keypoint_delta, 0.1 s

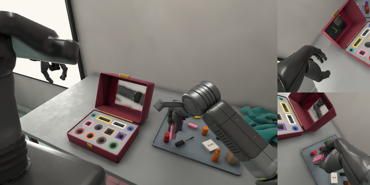R 129 431 453, 0 100 0, -12 0 99, 16, tips 15 31 124, 24 61 125, 6 62 125, -9 41 57, -22 41 52. L -353 335 647, 0 100 0, -72 0 -69, 32, tips 15 -23 125, 24 -71 125, 6 -70 125, -10 -40 66, -22 -39 60. Base. Camera 559, 0 53 85, 100 0 0

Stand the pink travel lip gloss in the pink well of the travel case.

R446484518501499514499500484t501510498i498496499m500495498r499500500l500500500 L500500500503500503496500496t500499500i500500500m500500500r500500500l500500499 B500500500
